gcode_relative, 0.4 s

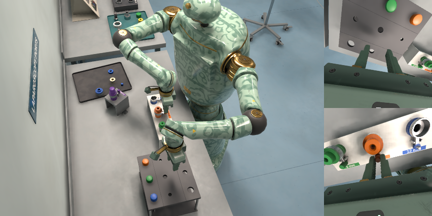R 345 59 129, 0 0 -100, -43 -90 0, 13. L 538 362 231, 0 0 -100, -23 -97 0, 40. Base. Camera 920 810 1254, -38 -52 -76, -80 59 0

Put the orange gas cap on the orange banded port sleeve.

T1 G91 G1 X0.3 Y-0.5 Z-1.0 A0.0 B0.0 C0.0 S27.9
